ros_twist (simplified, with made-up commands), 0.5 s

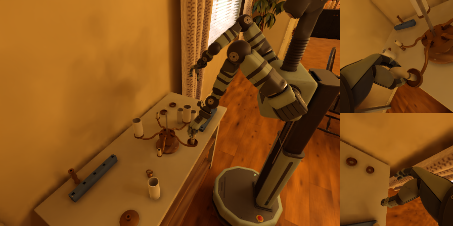R 523 -242 1094, 0 0 -100, 71 -71 0, 68, tips 13 -1 104, 20 79 105, 6 80 105, -8 34 55. L 448 190 966, 3 1 -100, -60 -80 -3, 24, tips 12 -20 104, 20 -58 105, 5 -57 105, -9 -36 47. Base. Camera 363 905 1642, 23 -77 -60, -96 -27 -2

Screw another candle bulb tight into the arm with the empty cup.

right_twist: {linear: {x: 0.000, y: 0.001, z: 0.000}, angular: {x: 0.00, y: 0.00, z: 0.00}}
right_gripper: {position: 0.069}
right_thumb: {thumb_x: 0.000, thumb_y: 0.000, thumb_z: 0.000}
right_index: {index_x: 0.000, index_y: 0.000, index_z: 0.000}
right_middle: {middle_x: 0.000, middle_y: 0.000, middle_z: 0.000}
right_ring: {ring_x: 0.000, ring_y: 0.000, ring_z: 0.000}
left_twist: {linear: {x: 0.001, y: 0.001, z: -0.001}, angular: {x: 0.01, y: 0.02, z: -1.57}}
left_gripper: {position: 0.010}
left_thumb: {thumb_x: 0.000, thumb_y: 0.000, thumb_z: 0.000}
left_index: {index_x: 0.000, index_y: 0.000, index_z: 0.000}
left_middle: {middle_x: 0.000, middle_y: 0.000, middle_z: 0.000}
left_ring: {ring_x: 0.000, ring_y: 0.000, ring_z: 0.000}
cmd_vel: {linear: {x: 0.000, y: 0.000}, angular: {z: 0.000}}
